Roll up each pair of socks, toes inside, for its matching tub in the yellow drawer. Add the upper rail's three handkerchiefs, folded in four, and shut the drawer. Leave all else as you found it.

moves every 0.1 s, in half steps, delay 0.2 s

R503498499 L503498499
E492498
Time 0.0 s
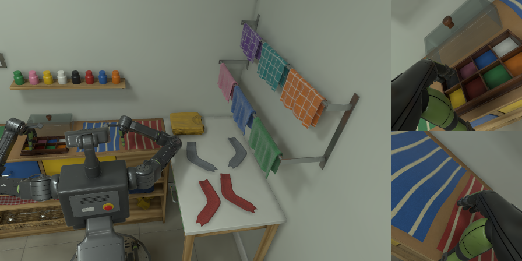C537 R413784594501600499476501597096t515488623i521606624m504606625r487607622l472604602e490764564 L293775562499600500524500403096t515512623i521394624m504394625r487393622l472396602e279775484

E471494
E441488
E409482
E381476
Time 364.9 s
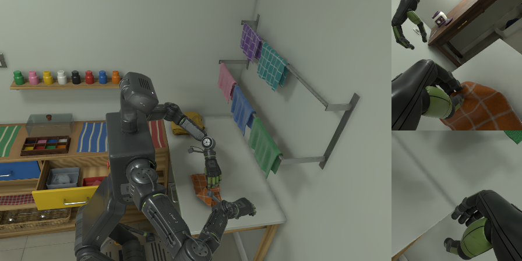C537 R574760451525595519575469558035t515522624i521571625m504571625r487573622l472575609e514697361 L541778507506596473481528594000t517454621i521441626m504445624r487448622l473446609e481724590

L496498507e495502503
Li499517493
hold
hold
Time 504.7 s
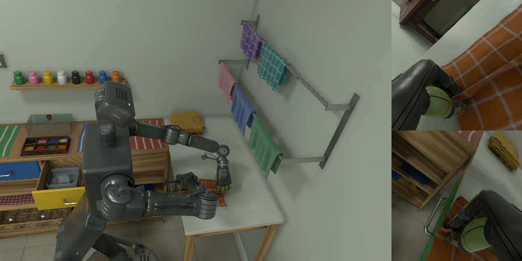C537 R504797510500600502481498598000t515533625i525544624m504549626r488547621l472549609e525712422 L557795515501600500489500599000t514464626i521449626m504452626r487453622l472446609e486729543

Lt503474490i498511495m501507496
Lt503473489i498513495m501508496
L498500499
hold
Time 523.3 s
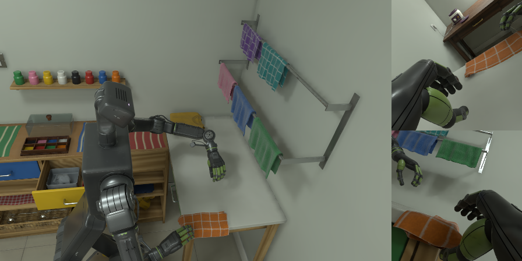C537 R513800447567541562546411509070t515505625i521590626m504590625r487588622l472590609e477753359 L548775518510594468471534590030t514476624i521431625m504430625r487430622l472428610e465731565

R495488503t500505500i500498500m500498500r500496500l500497500e509496498
R497488505t500502500i500499500m500499500
R497488505t500510499i500495500m500497500l500498500 L498498499
R495488503t500503500i500497500m500495500r500498500l500498500
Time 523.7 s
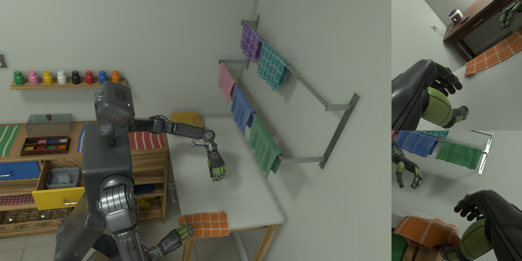C537 R512797448567541562546411509064t515509625i521588626m504587625r488585622l473587609e477752358 L547775518510594468471534590030t514476624i521431625m504430625r487430622l472428610e465731565

R495492505i500496500r500498500
R496496509t499500500i500501500m499500500r500497500l500497500
R495496511t500507499i500498500m499500500r500497500
R493496511t500502500i500496500m500496500r500497500l500498500
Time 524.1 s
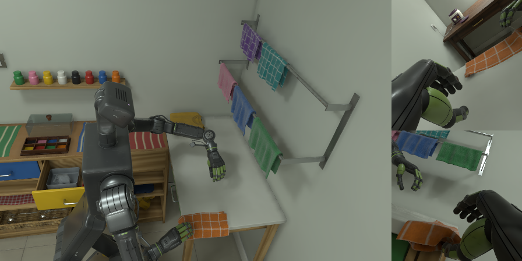C537 R512796449567541562546411509056t515513625i521584626m504583625r487583622l473584609e478752358 L547775518510594468471534590030t514476624i521431625m504430625r487430622l472428610e465731565

R493498511
R493498511t500499500i500500499m500499500r500498500l500498500
R496498509t500508499i500498499m500499500r500497500l500497500
R496498509t500501500i500499500r500496500l500496500
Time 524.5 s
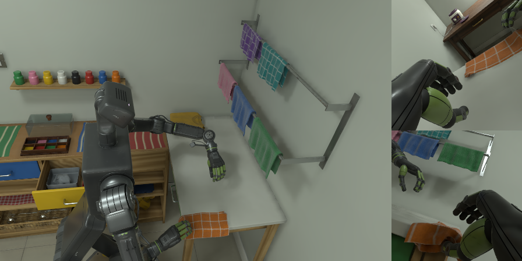C537 R511795451567541562546411509050t515515624i521581626m504580625r487579622l473582609e477753359 L547775518510594468471534590030t514476624i521431625m504430625r487430622l472428610e465731565

R495498511t500508499i500494500m500496500r500496500l500496500
R493498511t500500501i500499500m500499500r500498500l500498500
R494498509t500499500i500499500m500499500r500501500l500501500
R496498509i500498500m500498500r500501500l500501500
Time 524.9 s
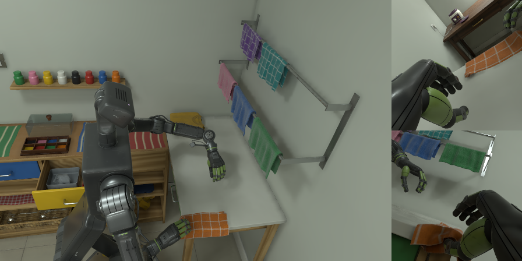C537 R510795454567541562546411509042t515521624i521577625m504578625r487575622l473577609e477754361 L547775518510594468471534590030t514476624i521431625m504430625r487430622l472428610e465731565

R496498509t500498500
Rm500498500
hold
hold
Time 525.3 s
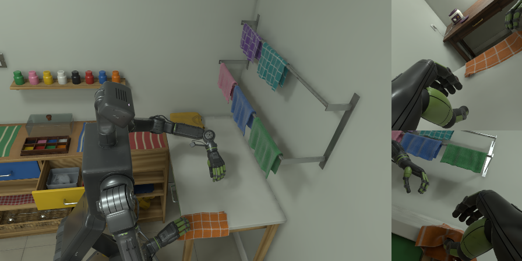C537 R509795456567541562546411509042t515519624i521576625m504576625r487576622l473578609e477756362 L547775518510594468471534590030t514476624i521431625m504430625r487430622l472428610e465731565

hold
hold
R499498498
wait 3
R495500497 L494498490502494501500t501501500i500499500r500499500
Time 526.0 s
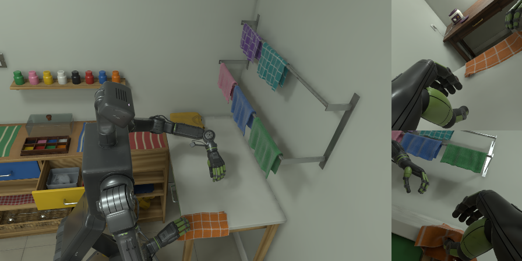C537 R509795456567541562546411509042t515518624i521575625m504575625r487576622l473578609e477755362 L547775518510594468471534590030t514476624i521431625m504430625r487430622l472428610e465731565

R489502493 L489498479504486501500t501503500i500498500m500498500r500498500l500498500
R482502491 L484498465508478502500e476494521
R478502490 L480496456510474503500t500503500i500497500m500497500r500497500l500497500e477488523
R478500490 L482494452507472504500e482486520
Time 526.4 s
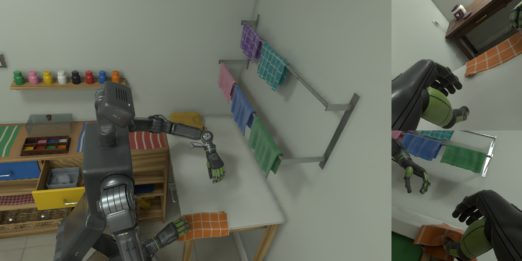C537 R508796455567541562546411509042t515518624i521575625m504575625r487576622l473578609e476755362 L546775515511595470465532588033t515477624i521429625m504429625r487429622l472427610e463732567

R480498489 L482498452507470504500t500503500i500497500m500497500r500497500l500497500
R484498490 L481498452507470504500
R484500490t500501500r500496500l500496500 L482500450507470506500t500503500i500497500m500497500r500497500l500497499
R484498492r500499500l500499500 L482500450505470505500
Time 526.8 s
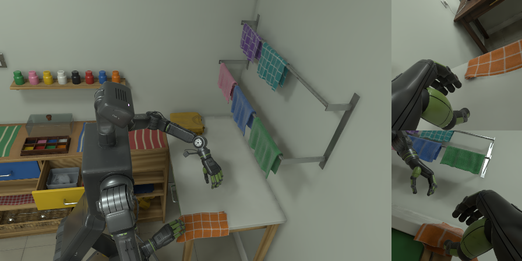C537 R503796453567541562546411509042t515518624i521575625m504575625r487576622l473578609e474755360 L542775505514597480445525580039t515480624i521426625m504426625r487425622l472424610e459728571

R484498492 L482502450505470505500t500503500i500497500m500497500r500497500l500497500
R486498492t500505499i500498500m500499500 L483504452505470505500
R486498490t501500500i500499500 L485504455504470507500t500503500i500497500m500497500r500497500l500497500
R486498490t500499500 L487504455504468507500
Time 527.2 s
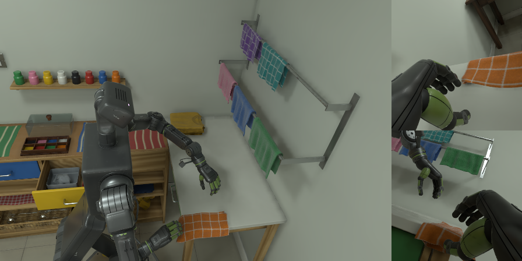C537 R500796451567541562546411509041t515519624i521575625m504575625r487574622l472576609e473755359 L539776495514598487428519567045t515483624i521423625m504423625r487422622l472420609e461729570

R486498490t500499500e501496496 L487506453505468505500t500504500i500497500m500497500r500497500l500497500
R487498488m500499500 L489504456503470505500
R490496489m500500501r500499500 L492504459503470505500t500504500i500496500m500497500r500496500l500497500
R490498491t500504500i500498500m500499500l500499500 L492504461502468507500
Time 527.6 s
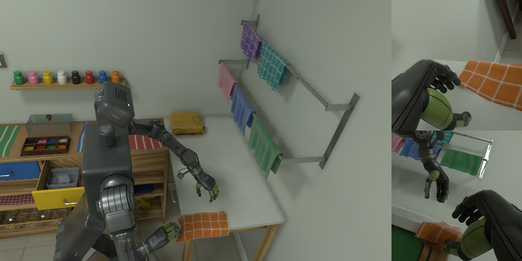C537 R498796449567541562546411509039t515520624i521574625m504575625r487575622l472577609e472755358 L536777485511599493414513549052t515487624i521420625m504420625r487419622l472417609e464737563

R489498493501498502500t500500501i500499500 L492504461502468507500t500503500i500496500m500496500r500496500l501498500
R489496493 L493504463502470507500l501498500
R492496492t499500500 L493506463502470507500t500504500i500497500m500496500r500497500
R492496490499498502500t500500499 L493506463501470504500
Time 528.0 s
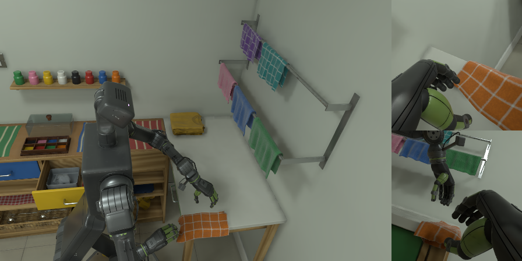C537 R496796447566541563547412509037t515521624i521573625m504574625r487574622l472576609e471754357 L535779477508600497404508527059t515490624i521416625m504416625r487415622l472414609e468744552

R493496488501496502500m500499500r500499500l500499500 L493506463501470504500t500504500i500497500m500497500r500497500l500498500e519516443
R492494483501496502500 L492510461502470507500e520512439
R491494479501496502500 L494514461502472507500t500502500i500498500m500498500r500498500
R493492465505492503500 L491524463501480504500l500497499
